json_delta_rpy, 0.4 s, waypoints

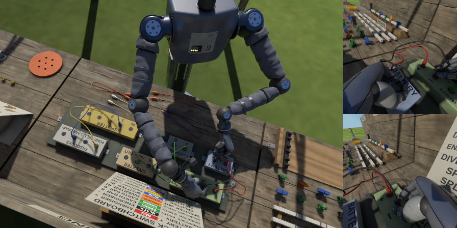R 705 -74 85, -6 67 -74, 98 17 7, 1, tips 17 36 124, 16 59 125, 6 45 62, -10 43 56, -22 42 51. L 585 24 82, 44 -56 -70, -77 -64 3, 1, tips 16 -36 124, 15 -60 126, 7 -45 63, -10 -43 56, -22 -42 51. Base. Camera 765 -330 1081, -41 16 -90, 19 98 9

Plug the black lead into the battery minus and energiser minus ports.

{"right": {"position": {"x": -0.9, "y": -0.2, "z": -6.2}, "rotation": {"roll": -0.5, "pitch": 0.6, "yaw": 0.0}, "grip": 0.00, "thumb": {"thumb_x": 0.6, "thumb_y": 21.1, "thumb_z": -8.1}, "index": {"index_x": 3.6, "index_y": -22.0, "index_z": -9.0}, "middle": {"middle_x": 0.0, "middle_y": 0.0, "middle_z": -0.1}, "ring": {"ring_x": -0.1, "ring_y": 0.3, "ring_z": -0.3}, "little": {"little_x": 0.7, "little_y": -0.8, "little_z": 0.6}}, "left": {"position": {"x": 0.2, "y": -0.3, "z": -3.3}, "rotation": {"roll": 0.1, "pitch": 0.4, "yaw": 0.0}, "grip": 0.00, "thumb": {"thumb_x": 1.0, "thumb_y": -23.0, "thumb_z": -10.0}, "index": {"index_x": 4.3, "index_y": 24.0, "index_z": -10.0}, "middle": {"middle_x": -0.1, "middle_y": -0.1, "middle_z": 0.0}, "ring": {"ring_x": -0.1, "ring_y": -0.3, "ring_z": -0.2}, "little": {"little_x": 0.4, "little_y": 0.0, "little_z": 0.0}}}
